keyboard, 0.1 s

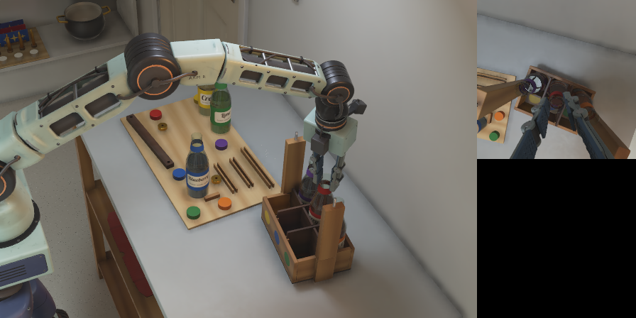R 221 1102 1134, 7 99 10, 82 0 -57, 28. Base. Camera 1309, 2 68 73, 100 -3 0

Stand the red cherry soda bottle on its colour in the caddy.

> f3 x28
